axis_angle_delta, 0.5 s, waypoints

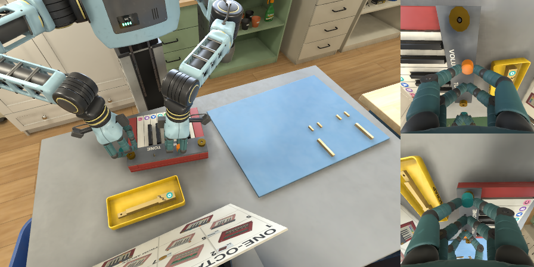R 488 -196 103, 5 20 -98, -96 28 0, 15, tips 19 -15 130, 19 16 131, -19 5 129, -19 -5 129. L 530 -74 79, -5 -20 -98, 96 -27 0, 15, tips 18 16 131, 19 -15 131, -19 -6 127, -19 5 127. Base. Camera 922 -153 630, -57 24 -79, 45 89 -5

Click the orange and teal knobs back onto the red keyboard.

right position: 0.0 0.0 0.0; gripper: 0.0; thumb: 0.0 1.4 -0.6; index: 0.0 -2.3 -1.1; middle: 0.0 -1.5 -0.8; ring: 0.0 1.6 -0.8
left position: 0.0 0.0 -1.1; rotation: 0.56 -0.10 -0.82 0.2; gripper: 0.0; thumb: 0.1 -2.4 -1.2; index: 0.1 3.7 -2.4; middle: 0.0 2.3 -1.5; ring: 0.0 -2.4 -1.6
base: 0.0 0.0 0.0
